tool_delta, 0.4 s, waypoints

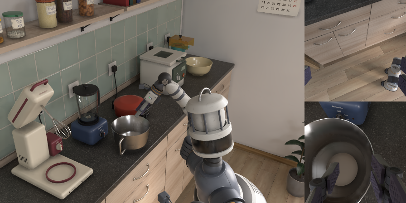R -51 866 1479, -55 84 0, 21 13 97, 48. L 26 773 648, -40 78 48, 79 3 61, 120. Camera 1043, 1 48 88, 100 -2 0

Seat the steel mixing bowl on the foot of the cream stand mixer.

R499522503493499512497 L500500500
